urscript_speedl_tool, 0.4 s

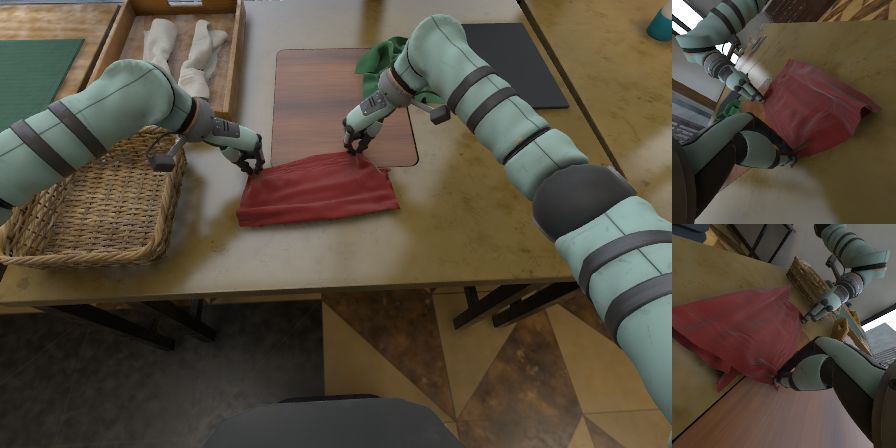R 52 469 416, 0 100 0, -98 0 -20, 0, tips 13 42 104, 13 53 105, 5 37 54. L -145 469 367, 2 100 1, -97 2 -25, 0, tips 13 -38 105, 14 -49 106, 5 -38 53. Base. Head -3 46. Camera 482, 1 88 48, 100 -1 0

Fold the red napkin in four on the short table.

speedl(in_tool([0.004, -0.002, -0.049, 0.00, 0.00, 0.00]), a=5) # right
rq_move(254) # right
set_thumb([0.000, 0.000, 0.000]) # right
set_index([0.000, 0.000, 0.000]) # right
set_middle([0.000, 0.000, 0.000]) # right
speedl(in_tool([0.001, 0.001, -0.051, 0.00, 0.00, 0.00]), a=5) # left
rq_move(255) # left
set_thumb([0.000, 0.000, 0.000]) # left
set_index([0.000, 0.000, 0.000]) # left
set_middle([0.000, 0.000, 0.000]) # left
set_base([0.000, 0.000, 0.000])
set_head([0.00, 0.00])
